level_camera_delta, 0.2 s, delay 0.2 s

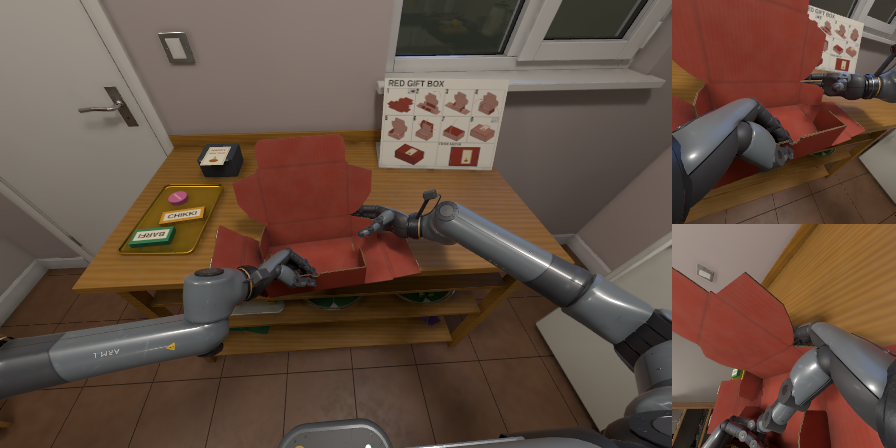R 46 466 438, -97 6 -25, -21 41 89, 96, tips 17 -20 118, 30 113 119, 6 114 120, -19 113 117. L -57 502 300, 73 68 -2, 3 -6 -100, 0, tips 17 -37 123, 24 -51 124, 6 -51 124, -13 -49 119. Base. Head -4 47. Camera 1405, 0 73 68, 100 0 0

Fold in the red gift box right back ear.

R500508487515500501500t500500500i500500500r500501500 L500502501500500501500t505465482i498520489m500508495r500505498 B500500500
